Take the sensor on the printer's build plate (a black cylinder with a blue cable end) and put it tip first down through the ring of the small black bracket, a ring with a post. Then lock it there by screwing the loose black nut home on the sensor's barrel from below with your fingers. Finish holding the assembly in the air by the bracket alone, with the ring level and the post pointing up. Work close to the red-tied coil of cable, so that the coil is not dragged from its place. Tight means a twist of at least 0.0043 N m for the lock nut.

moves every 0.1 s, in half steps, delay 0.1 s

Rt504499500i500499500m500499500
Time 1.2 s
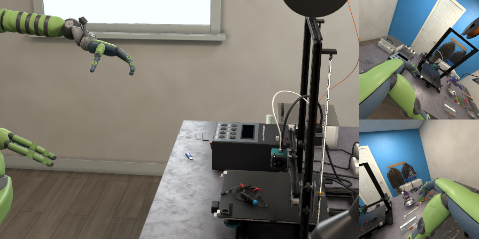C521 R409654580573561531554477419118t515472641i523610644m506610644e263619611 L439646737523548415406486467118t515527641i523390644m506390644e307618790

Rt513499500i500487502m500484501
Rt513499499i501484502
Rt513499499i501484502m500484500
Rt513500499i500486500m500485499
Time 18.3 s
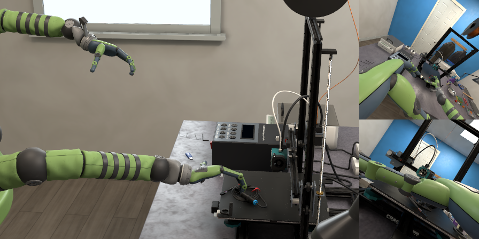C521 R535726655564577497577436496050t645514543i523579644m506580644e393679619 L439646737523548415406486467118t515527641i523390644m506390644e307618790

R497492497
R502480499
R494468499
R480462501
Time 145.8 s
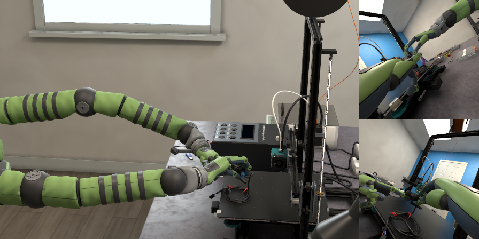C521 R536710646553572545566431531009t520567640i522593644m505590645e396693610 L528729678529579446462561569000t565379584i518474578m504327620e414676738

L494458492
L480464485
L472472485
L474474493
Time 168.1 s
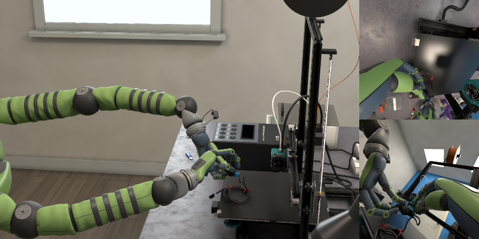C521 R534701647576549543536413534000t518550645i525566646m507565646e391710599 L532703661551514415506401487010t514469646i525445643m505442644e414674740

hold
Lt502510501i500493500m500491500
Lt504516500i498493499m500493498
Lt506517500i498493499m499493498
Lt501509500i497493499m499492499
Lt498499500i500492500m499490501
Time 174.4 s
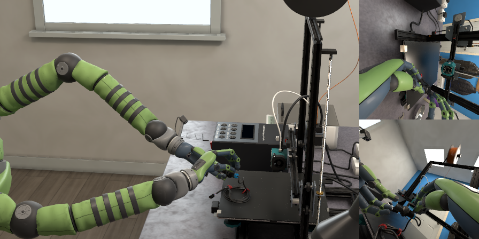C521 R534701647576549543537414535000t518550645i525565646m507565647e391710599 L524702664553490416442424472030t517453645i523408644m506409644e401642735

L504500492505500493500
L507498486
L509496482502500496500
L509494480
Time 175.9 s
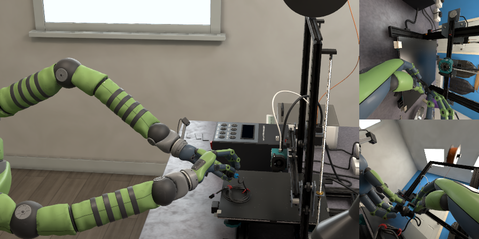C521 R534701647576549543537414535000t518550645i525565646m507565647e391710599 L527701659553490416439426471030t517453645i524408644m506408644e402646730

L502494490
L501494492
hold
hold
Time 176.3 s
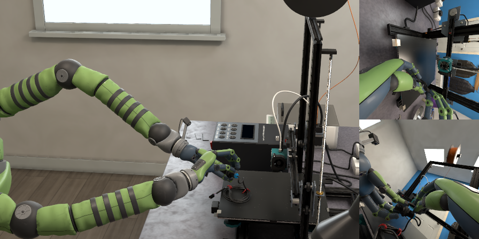C521 R534701647576549543537414535000t518550645i525565646m507565647e391710599 L528701657553490416439426471030t517453645i524408644m506408644e402646730

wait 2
Lt501493499i500505500m500504500
hold
Li500505500m500504500
Lt501496499i500504500m500504500
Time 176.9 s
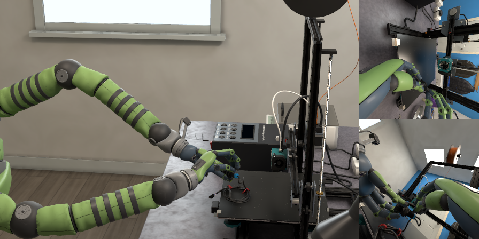C521 R534701647576549543537414535000t518550645i525565646m507565647e391710599 L528701657553490416439426471020t518448645i523413644m506412644e402646730

Li500504500m500504500
Li500504500m500504500
Li500504499m500504499
Lm500504499
Li500503500m501504499
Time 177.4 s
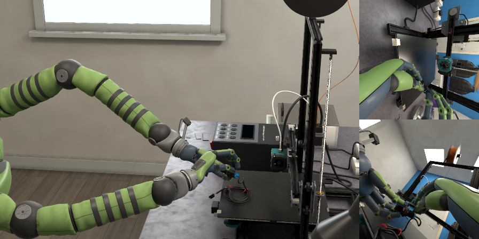C521 R534701647576549543537414534000t518550645i525565646m507565647e391710599 L528701657553490416440426471016t518447644i524417643m506417643e402646730

Lt500497499
L497498500499500498500
Lm500503500
hold
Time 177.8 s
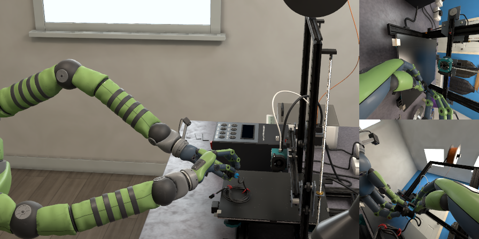C521 R534701647576549543537414534000t517550645i525565646m507565647e391710599 L528701657553490416439426471015t518448644i524417644m507417643e402646729

hold
hold
L497498500502500496500
L496500498507498489500
L495502497510498484500
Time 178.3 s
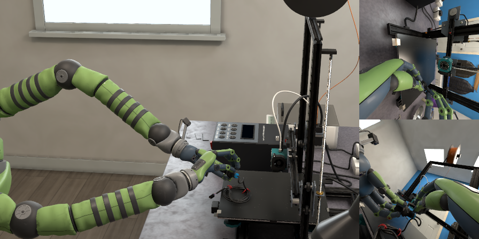C521 R534701647576549543537414534000t517550645i525565646m507565647e391710599 L527701657553489416439427471015t518447644i524417644m506418644e402646727

L493502495513498479500
L495502497515496474500
L495502497517496470500
L496502495515496474500
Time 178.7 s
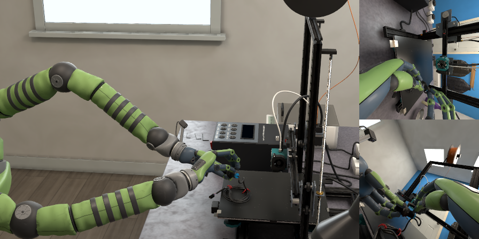C521 R534701647576549543537414534000t517550645i525565646m507565647e391710599 L527702657553490416431437464014t518447644i524417644m506418644e398647716

L496500498513496479500
L500510503510496484500e484536430
L498506501509498485500e469554396
L497504500507498486500e456580368
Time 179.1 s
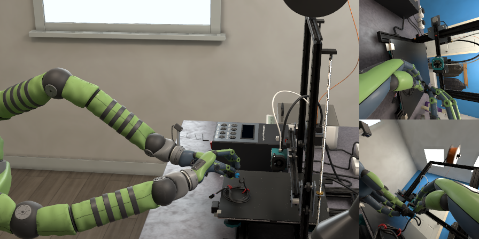C521 R534701647576549543536414534000t517550645i525565646m507565647e391710599 L527703657553490416425448458013t518447644i524417644m506419644e395651705

L495490497505500488500m500502500e453582378
Lt500497499m499503500e468562420
L497488497t500496499
Lt500496499
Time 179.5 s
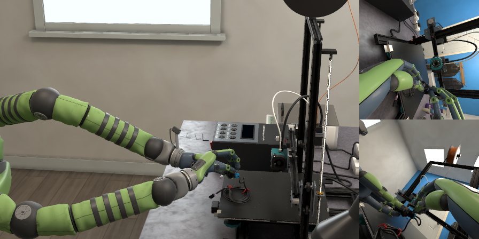C521 R534701647576549543536413534000t517550645i525565646m507565647e391710599 L526703656553490416422454457012t518446644i524417644m505420644e389661689

Lm501503500
Lt500498500
hold
Lt499503501i500498500m500498500
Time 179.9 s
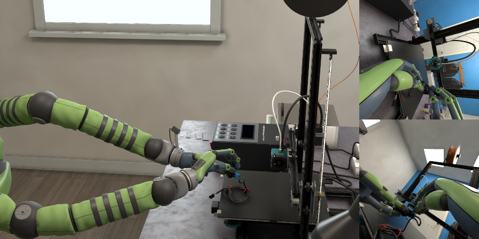C521 R534701647576549543537413534000t517550645i525565646m507565647e391710599 L526703656553490416422454457012t518446644i524417644m505420644e388661689

Lt499508501i499495500m500496501
Lm499496501
Lt499506501i499495500m500496501
Lt499504500i500496500m500496500
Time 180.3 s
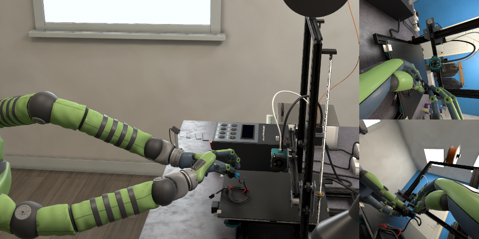C521 R534701647576549543537413534000t517550645i525565646m507565647e391710599 L526703656553490416422454457024t517453645i523412644m504416645e388661689

Li501496500m501497500
Lt500501500i501499500m502497500
Lm502497500
Lm501497499
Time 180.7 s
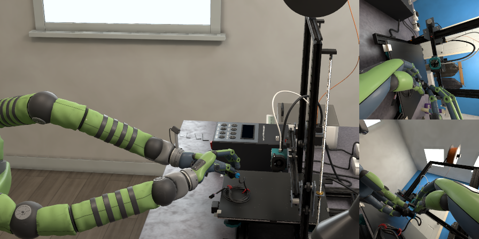C521 R534701647576549543537414534000t517550645i525565646m507565647e391710599 L526703656553489416422454457031t517456645i524408644m506412645e388661689

Li500501500m500498499
Lm499498499
hold
Li499499500m500499500
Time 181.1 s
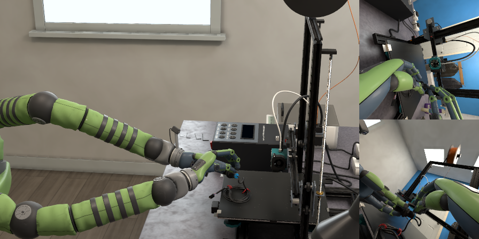C521 R534701647576549543537414535000t517550645i525565646m507565647e391710599 L526703656553489416422455457032t517455645i524409644m505409644e388661689

Lt500501500
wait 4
L498496504
hold
hold
hold
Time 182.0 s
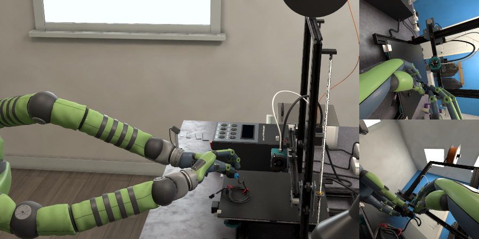C521 R534701647576549543537414534000t517550645i525565646m507565647e391710599 L526703656553489416422455457033t517456645i523408644m506408644e388661689

L497498503
L495498507
L490498513
L485498520
L480498527
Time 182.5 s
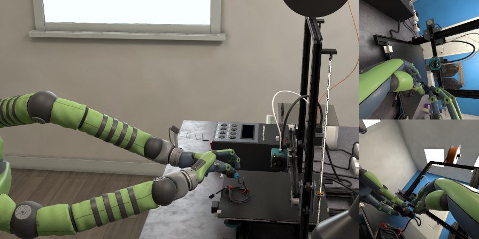C521 R534701647576549543537414534000t517550645i525565646m507565647e391710599 L525703658553489416422455457033t517456645i523408644m506408644e388660689

L477500538
L473500543
L475500542
L477500532
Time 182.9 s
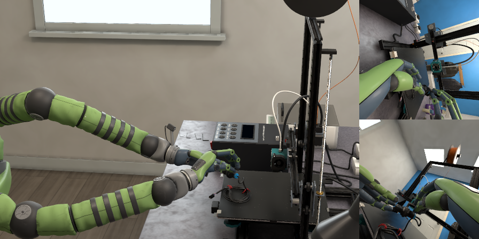C521 R534701647576549543537414534000t517550645i525565646m507565647e391710599 L522703664553489416422454457033t517456645i523408644m506408644e386657689

L484498521
hold
hold
hold
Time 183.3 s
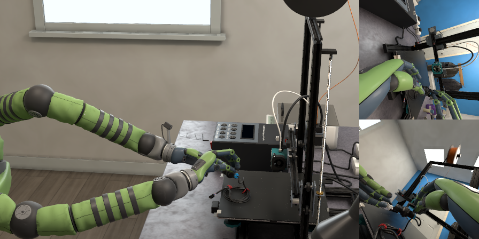C521 R534701647576549543537414534000t517550645i525565646m507565647e391710599 L520703666553489416422455457033t517456645i523408644m506408644e386656689

hold
R497496503495500497500 L498494504500504503500
R497496503491500495500 L498492504501508504500
R497494503483500488500 L498486507502512506500
R495494504476498484500 L498484507502514506500
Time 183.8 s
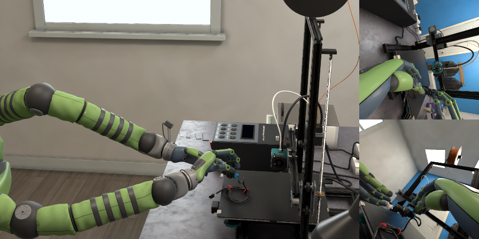C521 R534701647577549541534414538000t517550645i525565646m507565647e391710599 L520703666550491414422453459033t517456645i523408644m506408644e387654692

R494494502471498477500 L498482510502516506500
R494494502467498476500 L498484510504516507500
R494494502464498475500 L496482508504518507500
R496494501463498474500 L496482508504518507500
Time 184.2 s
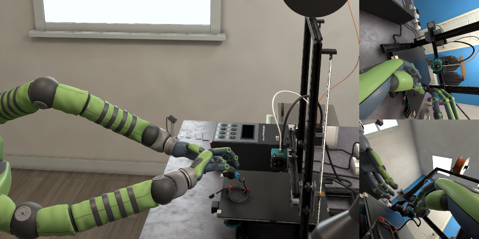C521 R534700647584545532521420556000t517550645i525565646m507565647e391711599 L519700667541494409420450467033t517456645i523408644m506408644e389650697

R496496501463498474500 L498482510502518506500
R497496503463496474500 L496482508502518506500
R497498503463496474500 L498482507502516506500
R496496501463496474500 L496482508504516507500
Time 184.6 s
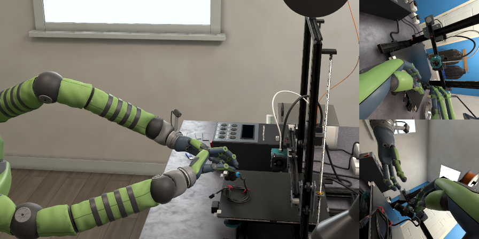C521 R534700646589538525509431572000t517550645i525565646m507565647e391711600 L518697668532497405419448474033t517456645i523408644m506408644e392648703

R497498500463498474500 L498482507504516507500e518504522
R496498498463498474500 L496484508504516507500
R497500500464498475500 L497482505502518506500
R497502500464496475500 L496484508502518506500
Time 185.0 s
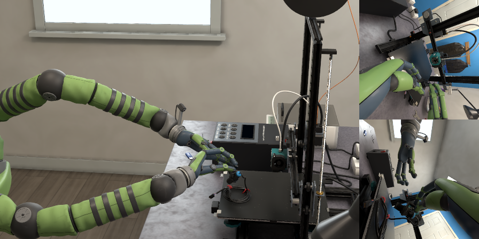C521 R534699646594529519499448585000t517550645i525565646m507565647e391712600 L518695669523500403419445481033t517456645i523408644m506408644e394648706

R499502498464496475500 L499482508502518506500
R499504498463496474500 L498482507504516507500
R497504497464498472500 L498482507504516507500
R497504497464498472500 L496482508502516506500
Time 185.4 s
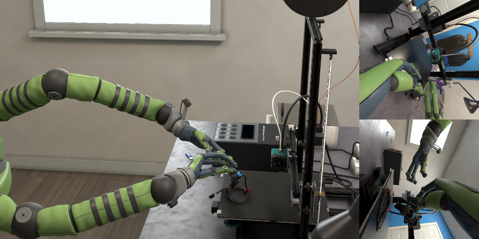C521 R534700645597519516491465593000t517550645i525565646m507565647e391712601 L517693670515502401420442487033t517456645i523408644m506408644e397649710

R499504496464498472500 L496484508502518506500
R501504494463498474500 L496484508502516506500
R499504496464498475500 L497484505502516506500
R499502496468498477500e503504510 L497486505502514506500
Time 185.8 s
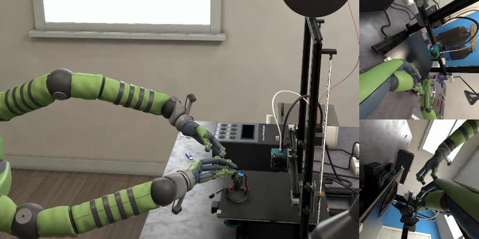C521 R535700644599506515486489598000t517550645i525565646m507565647e391712601 L517691671504504400421439494033t517456645i523408644m506408644e399650715

R499502496475498482500
R499500498481498487500
R499498498
hold
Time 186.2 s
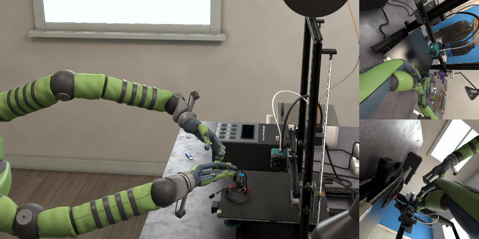C521 R535701644599501515485500599000t517550645i525565646m507565647e391713601 L516690671501504400422438496033t517456645i523408644m506408644e401652716

hold
hold
hold
Lt516493499i501488499m500495501
Lt544476488i502470495m500474503
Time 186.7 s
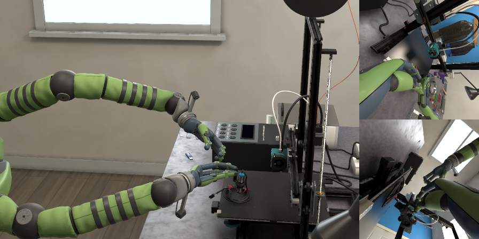C521 R535701643599501515485500599000t517550645i525565646m507565647e391713601 L516690671501504400422438496034t521455645i523405644m506407644e401652716

Lt553457470i503448482m499444493
Lt536445454i502454479m499442486
Lt504447453i502464475m498452475
Lt494469471m499478484
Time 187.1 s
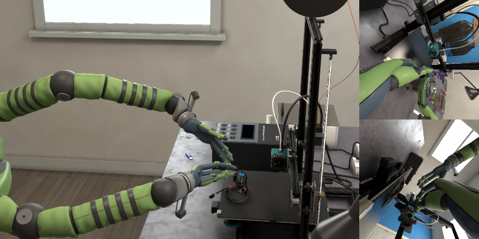C521 R535701643599501515485500599000t517550645i525565646m507565647e391713601 L516690671501504400422438496040t578402605i526350625m505345635e401652716

Lt487486489m499488489
Lt492495497m500495494
L499496498t497498499
L498498488t498498499i500499498
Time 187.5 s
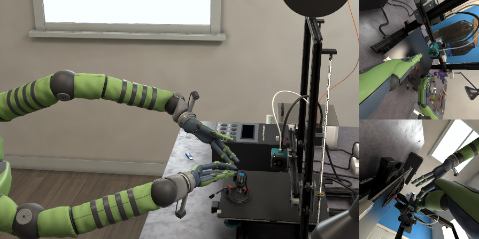C521 R535701643599501515485500599000t517550645i525565646m507565647e391713601 L516690671501504400422438496032t565379585i527338613m504327619e401652716

L500498474m500499500
L497502453t498499500i500500499
L499502436i500500501
L498508426e500528469
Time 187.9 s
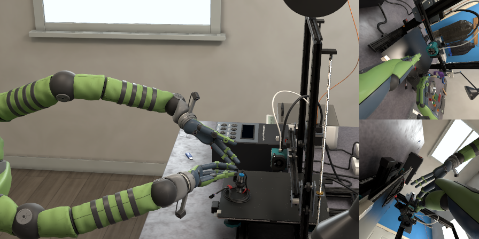C521 R535701643599501515485500599000t517550645i525565646m507565647e391713601 L516690665501504400422438496031t563378585i527337611m504326619e401653714

L500510425500500497500i500501501e502534467
L499514436i500499499
L499512452i500500499
L498508473
